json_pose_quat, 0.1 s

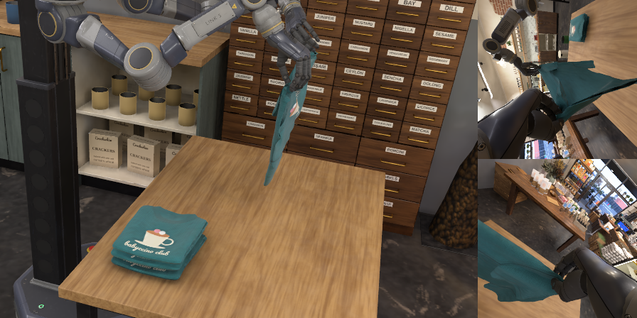R 688 -159 1204, 2 0 -100, 100 2 2, 2, tips 16 42 121, 20 59 125, 4 59 124, -13 55 122, -28 56 109. L 680 201 1202, 75 -12 -65, 16 99 0, 0, tips 16 -43 122, 20 -59 126, 4 -53 124, -12 -52 122, -27 -53 109. Base. Camera 884 -1492 1642, -20 87 -44, 96 27 9
{"right": {"position": [0.688, -0.159, 1.204], "rotation": [0.005, 0.700, 0.714, 0.007], "gripper": 0.002, "thumb": [0.016, 0.042, 0.121], "index": [0.020, 0.059, 0.125], "middle": [0.004, 0.059, 0.124], "ring": [-0.013, 0.055, 0.122], "little": [-0.028, 0.056, 0.109]}, "left": {"position": [0.680, 0.201, 1.202], "rotation": [0.420, 0.072, 0.904, -0.033], "gripper": 0.000, "thumb": [0.016, -0.043, 0.122], "index": [0.020, -0.059, 0.126], "middle": [0.004, -0.053, 0.124], "ring": [-0.012, -0.052, 0.122], "little": [-0.027, -0.053, 0.109]}, "base": [0.000, 0.000, 0.000]}

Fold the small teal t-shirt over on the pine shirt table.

{"right": {"position": [0.707, -0.159, 1.204], "rotation": [0.006, 0.701, 0.714, 0.008], "gripper": 0.000, "thumb": [0.017, 0.056, 0.115], "index": [0.020, 0.048, 0.121], "middle": [0.005, 0.055, 0.123]}, "left": {"position": [0.699, 0.201, 1.203], "rotation": [0.423, 0.072, 0.903, -0.034], "thumb": [0.018, -0.059, 0.115], "index": [0.020, -0.045, 0.121], "middle": [0.004, -0.051, 0.122], "little": [-0.027, -0.054, 0.109]}}
